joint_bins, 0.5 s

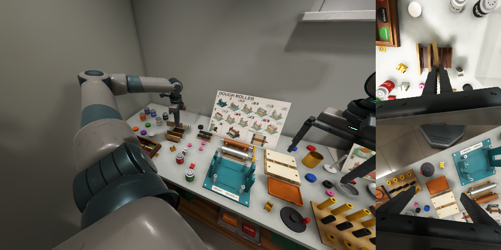R joints 102 12 -84 91 -78 98 -99, 575 32 266, 0 0 -100, 0 100 0, 128. L joints 17 96 -28 103 93 -78 -37, 426 645 97, 1 1 -100, 74 68 1, 7. Torso joints 670. Base. Head 55 38. Camera 105 74 607, 45 64 -62, 82 -58 0

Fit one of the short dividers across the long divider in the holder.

128 128 128 127 128 128 128 255 148 179 61 146 160 182 167 1 128 128 128 128 128 128
